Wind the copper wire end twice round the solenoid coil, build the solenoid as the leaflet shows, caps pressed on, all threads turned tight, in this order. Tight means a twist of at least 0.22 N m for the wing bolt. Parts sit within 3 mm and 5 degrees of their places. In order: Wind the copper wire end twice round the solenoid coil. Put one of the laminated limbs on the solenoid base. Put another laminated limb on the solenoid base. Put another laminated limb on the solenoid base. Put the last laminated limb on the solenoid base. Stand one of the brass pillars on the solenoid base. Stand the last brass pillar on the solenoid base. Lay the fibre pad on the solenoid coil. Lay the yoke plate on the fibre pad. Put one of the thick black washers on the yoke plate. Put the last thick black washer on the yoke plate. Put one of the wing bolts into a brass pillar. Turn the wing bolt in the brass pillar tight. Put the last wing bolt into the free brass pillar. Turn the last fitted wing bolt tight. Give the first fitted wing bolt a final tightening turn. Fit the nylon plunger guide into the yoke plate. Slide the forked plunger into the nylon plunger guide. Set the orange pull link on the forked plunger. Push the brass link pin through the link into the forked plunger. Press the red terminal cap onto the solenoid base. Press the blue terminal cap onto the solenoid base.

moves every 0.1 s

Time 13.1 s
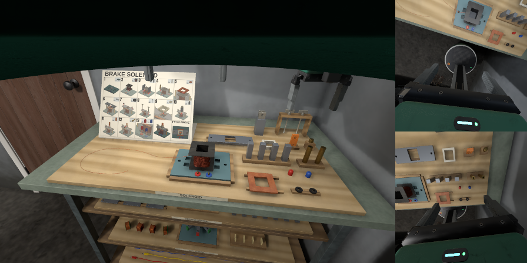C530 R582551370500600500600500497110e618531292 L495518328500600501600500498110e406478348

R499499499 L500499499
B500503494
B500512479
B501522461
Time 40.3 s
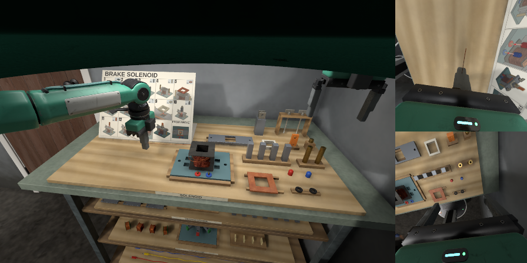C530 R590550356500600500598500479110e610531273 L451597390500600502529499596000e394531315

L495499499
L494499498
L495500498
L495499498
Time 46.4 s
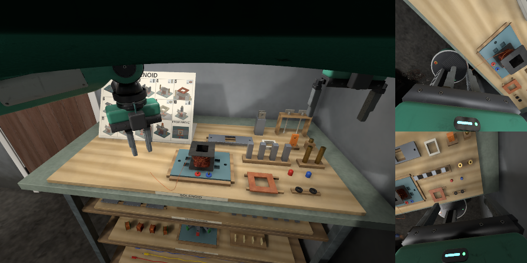C530 R590551356500600500598500479110e610531273 L464569346501600501588499547026e379526307

hold
L500500500
hold
L500500499
hold
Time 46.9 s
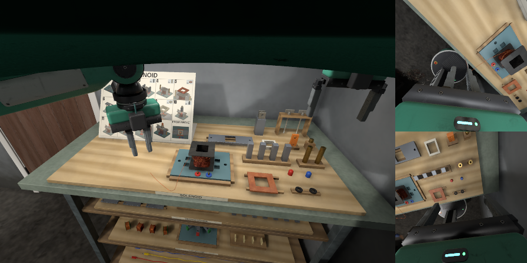C530 R590551356500600500598500479110e610531273 L464570346501600501588499547026e379526307

hold
L505506503500503500495
L511515509500508501484
L519527517500514501500
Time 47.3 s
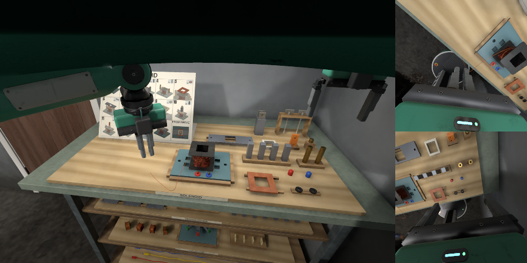C530 R589550356500600500598500479110e610531273 L467574348500600501592500539010e382527308

L525536522500518500490
L526541523500518500500
L522541519501516500500
L512537510501510500500
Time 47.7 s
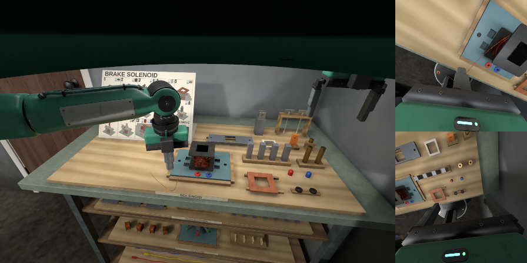C530 R590551357500600500598500479110e610531273 L480593355500600501599500515000e395531314

L505531502
L512521496
L522511494e517507504
L528503496e520507508
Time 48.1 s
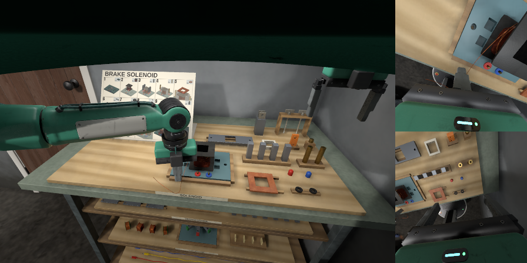C530 R589550356500600500598500479110e610531273 L484601353500600501599500514000e401535313

L530500499e523507509
L528499502
L519497503
L492490499
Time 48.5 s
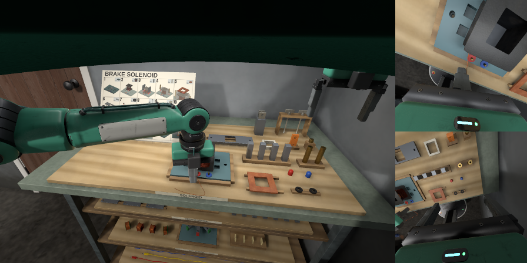C530 R590551356500600500598500479110e610531273 L496600352500600501599500514000e410537315

L469481495
L472463495500500499500
L486447496500499499500e481489506
L486445493500494500500e482489504
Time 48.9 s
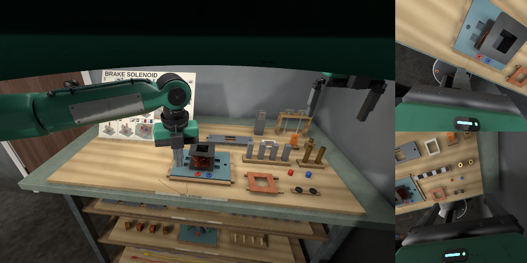C530 R589550356500600500598500479110e610531273 L485582352501600501599499516000e400533316

L477451487499489500500
L464467480499483500500
L456483475500479500500
L463492479500483500500
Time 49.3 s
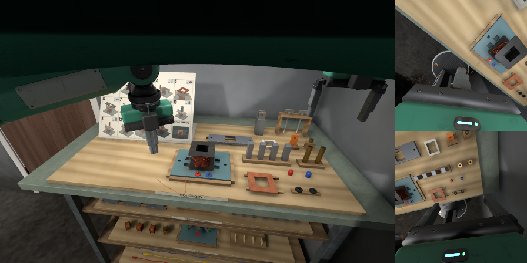C530 R590550356500600500598500479110e610531273 L468570347501600501591499541000e385528310

L476495486500489500500
L489498494499494500500
L498499498
L501499500500500501500
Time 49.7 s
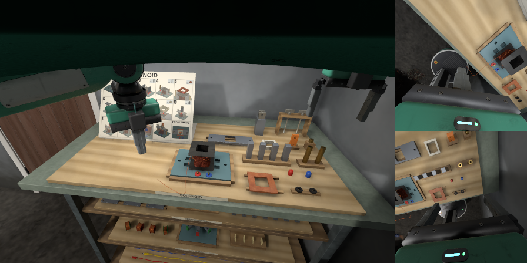C530 R589550356500600500598500479110e610531273 L463569346501600500588499547000e380526306

hold
hold
hold
hold
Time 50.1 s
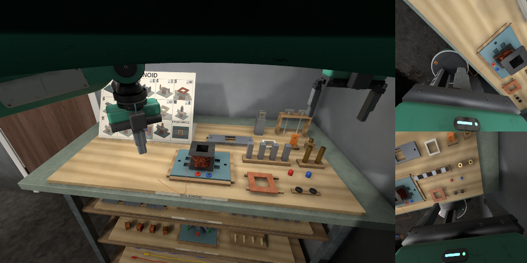C530 R589550356500600500598500479110e610531273 L464569346500600501588499547000e380527306

L500500499 B501503502
B505513509
B511526519
B516538528
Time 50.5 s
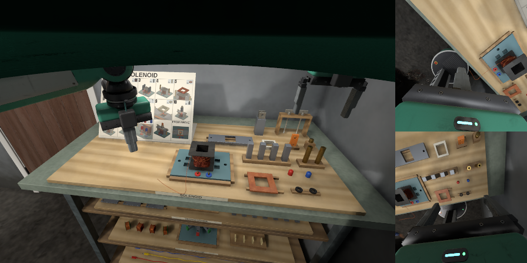C530 R583551362499600500598501482110e604531280 L457569348500600501587500550000e373527306

B519546535
B521552540
B521553540
B521551538
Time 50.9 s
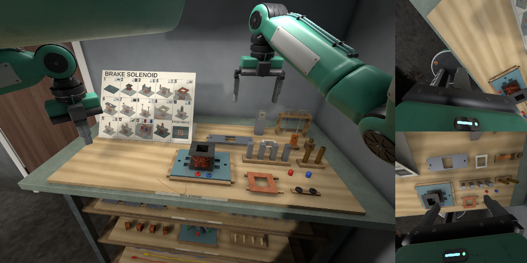C530 R541551388500600499600500495110e579531306 L418570358500600501580499561000e346526304

B518544533
B514535527
B509524518
B504510509
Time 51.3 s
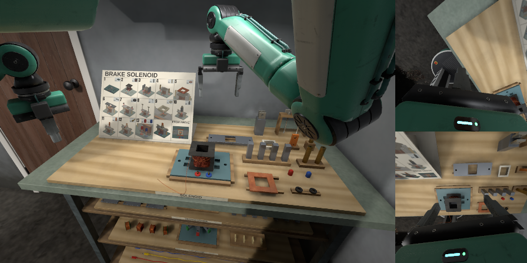C530 R518550399501600499600499502110e559531321 L398570360501600501575499566000e327527301

hold
hold
hold
hold
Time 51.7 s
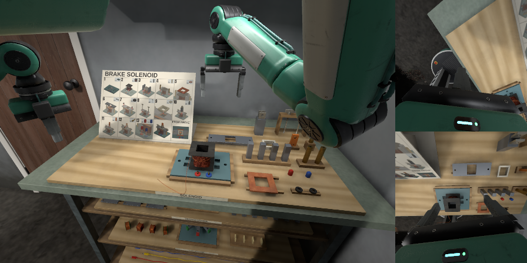C530 R520551398500600500600500502110e559531322 L400569359500600501575499566000e327527301

hold
hold
hold
hold
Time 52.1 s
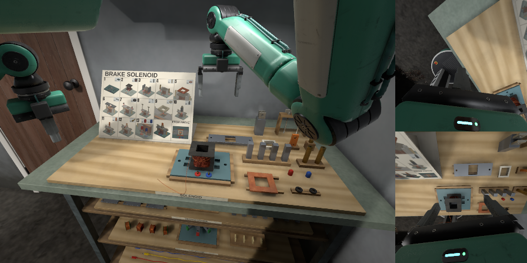C530 R519550399500600500600500502110e559531322 L399569360500600501575499566000e327527301

hold
R505501496500493500493e514492500
R510504493500484500478e531482497
R517513489500475500500e545471493
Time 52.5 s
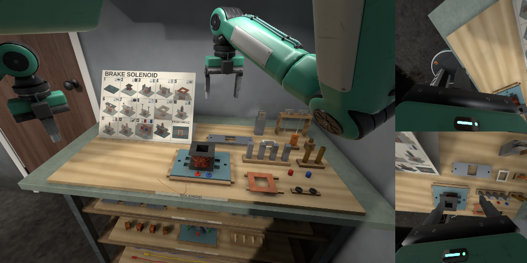C530 R522552397500600500598500519088e565527321 L399569360500600501575499566000e327527301

R521522486500469500486e550464489
R524525485500467501500e540470486
R524526485500465501485
R522526485500466501500
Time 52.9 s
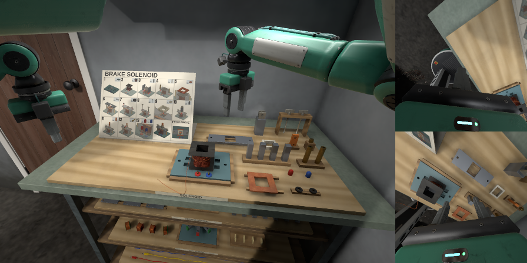C530 R533564391500600500576500565059e583514315 L399569359500600501575499566000e327527301

R521525485500466500485
R522525485500466500500
R522525486500466500488
R521526486500468500500
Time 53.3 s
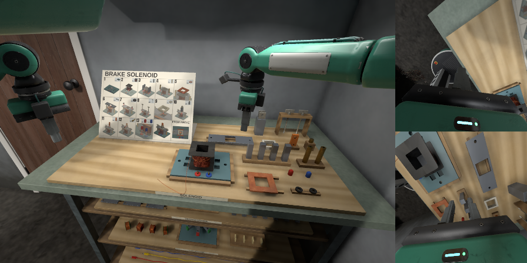C530 R542576385500600500533500594032e591507309 L399569359500600501575499566000e327527301

R519525488500472500500
R511520492501483500500
R502513497
R499506499500499500500
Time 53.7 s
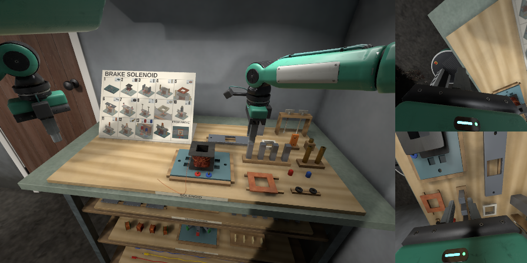C530 R547584383500600500513500599032e594505306 L399569359500600501575499566000e327527301

hold
hold
hold
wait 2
R498498498
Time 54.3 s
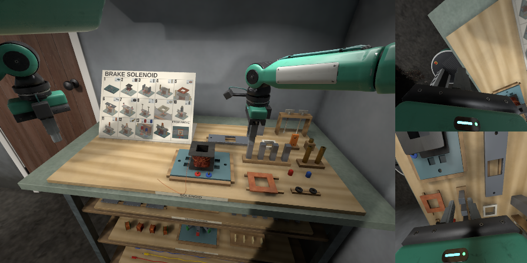C530 R547584383500600500513500599032e594505306 L399569359500600501575499566000e327527301

hold
hold
R500499499
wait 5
R500504500
R501510501501501499500
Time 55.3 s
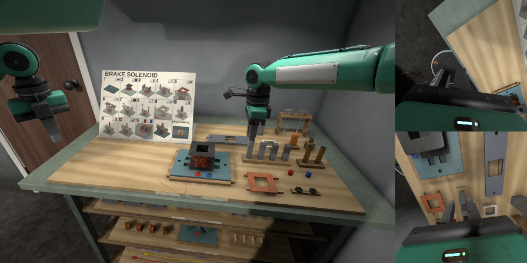C530 R547585383500600500513500599032e593506306 L399569359500600501575499566000e327527301

R500515501
R500517500
R500514499
R499509499
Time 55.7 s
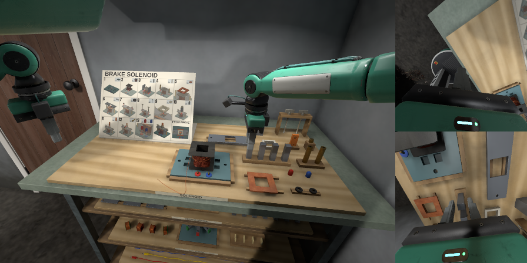C530 R547592383501600500513500599032e591509306 L399569359500600501575499566000e327527301

R499504499
hold
hold
R500499499500500500468
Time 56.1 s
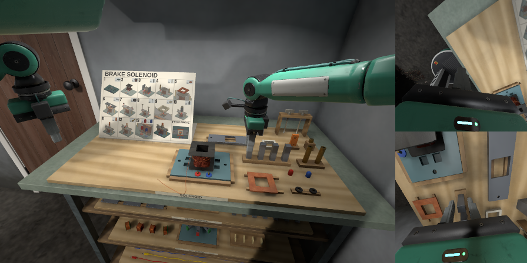C530 R547593383501600500513499599032e591509306 L399569359500600501575499566000e327527301

hold
hold
hold
R500493499
R500484499
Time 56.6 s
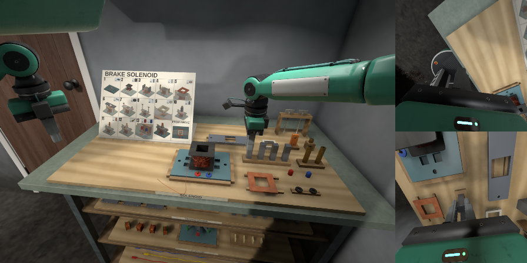C530 R547592383501600500513500599017e591509306 L399569359500600501575499566000e327527301

R496471499
R491459499
R480457498
R466464498
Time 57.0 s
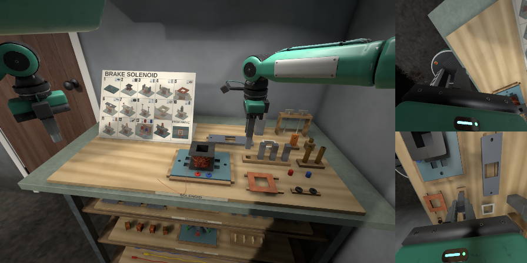C530 R543577383501600501514499599017e594505307 L399569359500600501575499566000e327527301

R456472498
R451477498
R450480497
R450481497
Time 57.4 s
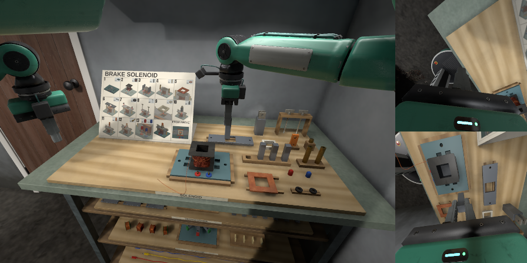C530 R522567382501600500514500599017e586511315 L399569360500600501575499566000e327527301

R451482497
R451482498
R451490497
R453504497
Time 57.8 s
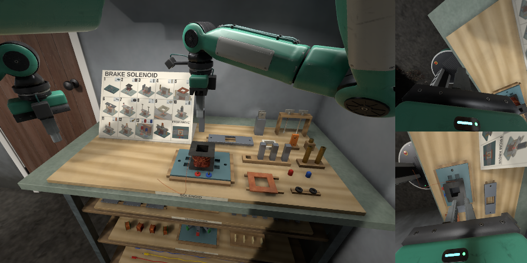C530 R503560382501600500514499599017e573519325 L399569359500600501575499566000e327527301

R465521498
R481537498
R494546498
R500545498
